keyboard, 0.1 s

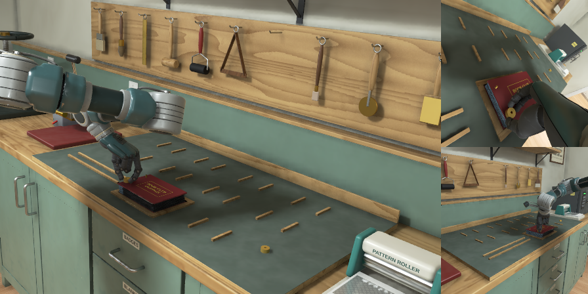R -247 540 1318, 2 100 0, 98 -2 -21, 18, tips 16 31 124, 25 64 126, 6 64 126, -10 43 56, -22 42 51. Base. Camera 612, 2 31 95, 100 -6 0

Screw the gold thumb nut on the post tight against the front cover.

> f1 q6 z10 thumb 0 -5 0 index -1 5 0 middle 0 3 0 ring 0 -1 2
